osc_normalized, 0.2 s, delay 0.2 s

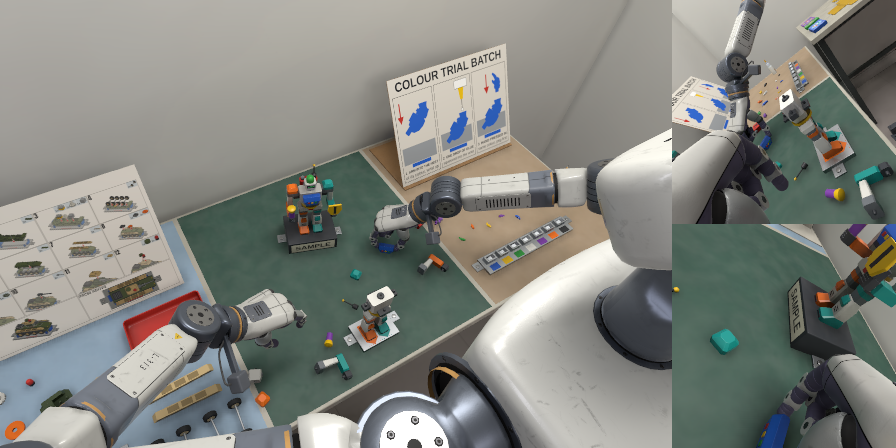R 531 -143 25, 0 0 -100, 64 77 0, 21, tips 15 20 124, 16 70 125, 7 44 69, -10 40 61, -21 40 55. L 383 203 153, 2 -26 -97, -9 96 -26, 27, tips 15 -18 124, 15 -76 125, 7 -44 74, -10 -40 66, -21 -39 59. Base. Camera 40 340 960, 51 -34 -79, -50 -87 5

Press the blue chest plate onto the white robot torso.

[-0.012, 0.003, 0.149, -0.001, -0.001, 0.007, 0.87, 0.000, 0.000, 0.000, 0.000, 0.000, 0.000, 0.000, 0.000, -0.009, 0.000, 0.000, 0.000, -0.001, 0.001, -0.008, 0.000, 0.000, 0.000, 0.000, 0.000, 0.000, 0.44, 0.000, 0.000, 0.000, 0.000, 0.000, 0.000, 0.000, 0.000, 0.000, 0.000, 0.000, 0.000, 0.000, 0.000, 0.000, 0.000, 0.000, 0.000]
